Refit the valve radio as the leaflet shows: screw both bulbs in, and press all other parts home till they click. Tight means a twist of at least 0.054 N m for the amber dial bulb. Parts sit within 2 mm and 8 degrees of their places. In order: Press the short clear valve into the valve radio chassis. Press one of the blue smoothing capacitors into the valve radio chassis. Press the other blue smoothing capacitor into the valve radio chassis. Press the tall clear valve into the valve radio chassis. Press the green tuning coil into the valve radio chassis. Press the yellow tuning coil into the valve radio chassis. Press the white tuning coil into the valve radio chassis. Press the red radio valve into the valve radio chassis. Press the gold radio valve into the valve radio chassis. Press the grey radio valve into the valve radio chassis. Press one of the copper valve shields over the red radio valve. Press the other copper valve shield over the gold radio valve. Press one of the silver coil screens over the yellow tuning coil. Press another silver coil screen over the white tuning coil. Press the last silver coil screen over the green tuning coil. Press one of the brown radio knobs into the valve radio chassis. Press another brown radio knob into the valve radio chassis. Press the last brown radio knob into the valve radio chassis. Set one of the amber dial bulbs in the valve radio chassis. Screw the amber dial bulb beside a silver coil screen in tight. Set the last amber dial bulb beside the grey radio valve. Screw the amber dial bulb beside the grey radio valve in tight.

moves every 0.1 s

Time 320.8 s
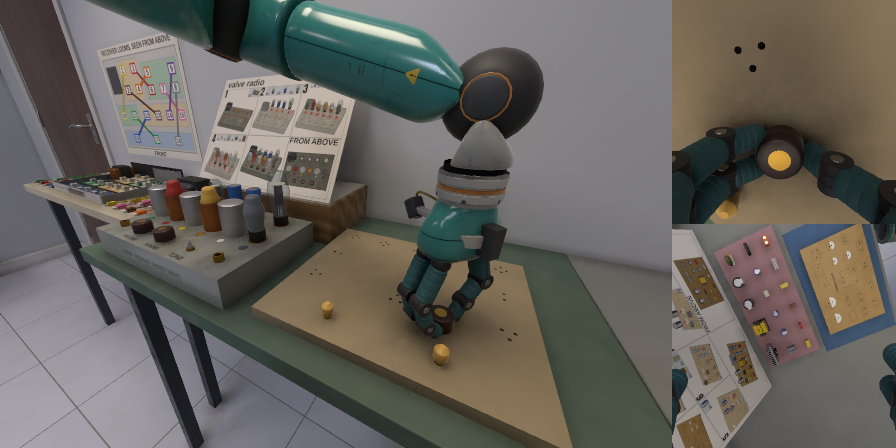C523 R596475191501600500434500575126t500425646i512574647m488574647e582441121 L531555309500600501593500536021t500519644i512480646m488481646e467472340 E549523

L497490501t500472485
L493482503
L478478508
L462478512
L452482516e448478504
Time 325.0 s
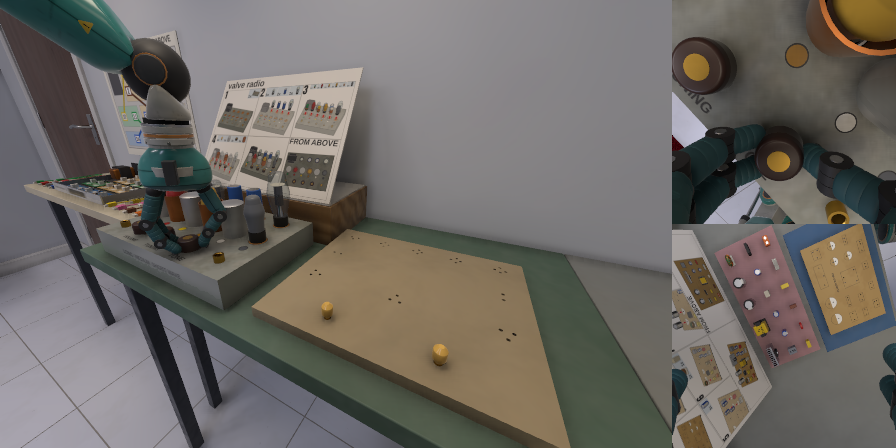C523 R596475191501600500434500575126t500425646i512574647m488574647e581441121 L439546340495600499593505536021t500518643i512480646m488480645e391441311 E549523

hold
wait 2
L500501500
L500498500
L500498500
L500498499
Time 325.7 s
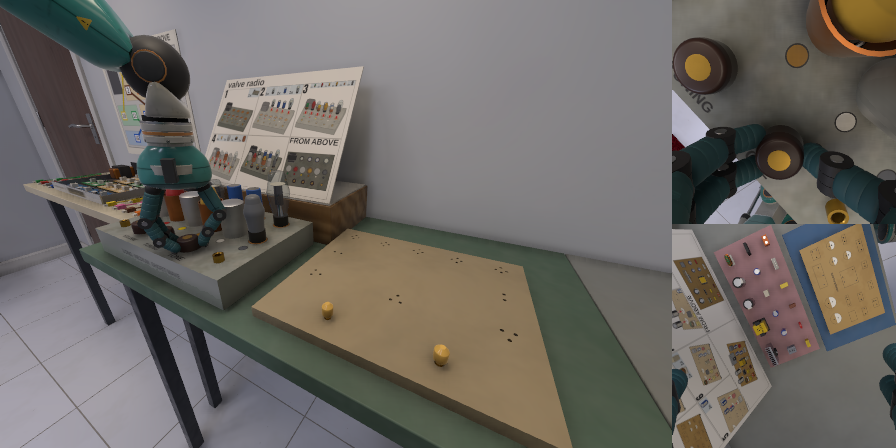C523 R596475191501600500434500575126t500425646i512574647m488574647e581441121 L439545339495600498593505535021t500518644i512480646m488480646e390441311 E549523

hold
hold
Lt500485494i500513496m500512496
L499499500t500499500i500501500m500501500
Lt500501500i500499500m500499500
L499499499t500502500i500497500m500497500
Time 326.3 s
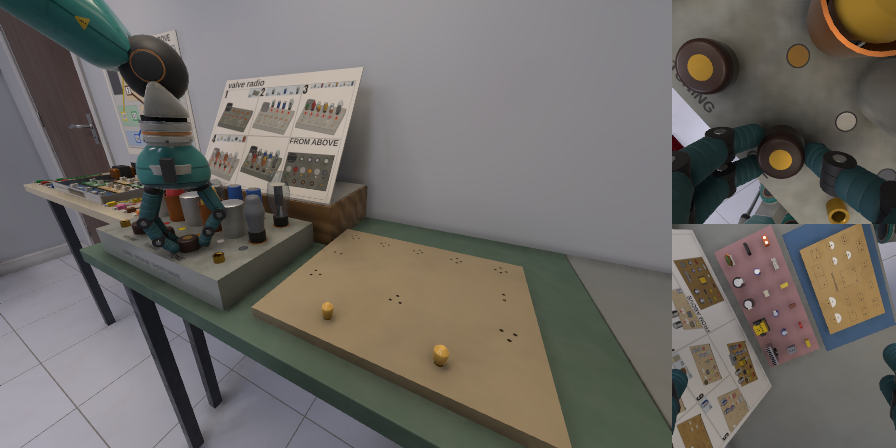C523 R596475191501600500434500575126t500425646i512574647m488574647e581441121 L439545339495600499593505535025t500521645i512479647m488479646e390441311 E549523

Lt500503500i500496500m500496500
L500497500i500496500m500496500
L500490500t500502499
L502483499500499500500t500498501i500505500m500503501
L510480495500496500500i500505500
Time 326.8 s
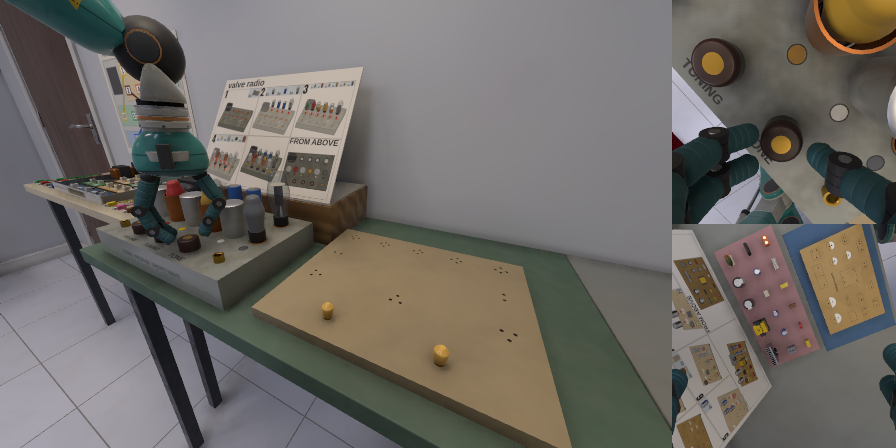C523 R596475191501600500434500575126t500425646i512574647m488574647e581441121 L440539339495600499593505537030t500523645i512477647m488476647e389440308 E549523

L520481491500491500500i500505500e499503500
L533488484500478499500t500500501i500501500m500501500e506508511
L542497480500466499500t500493498i500506498m500506498
L545502479500460499500t500498500i500502500m500503500
L544507479500459498500t500494498i500505499m500505499
